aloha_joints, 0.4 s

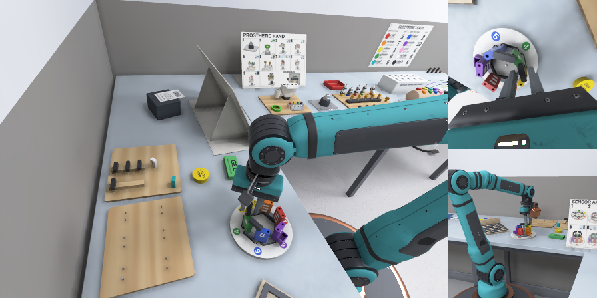R joints 30 -21 129 0 72 100, 376 -184 860, 0 0 -100, 76 -65 0, 25. Camera 639 74 1353, -40 -65 -65, -89 44 10
[0.528, -0.368, 2.254, 0.002, 1.254, 1.753, 0.23]

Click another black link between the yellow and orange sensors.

[0.526, -0.370, 2.243, 0.001, 1.268, 1.755, 0.19]
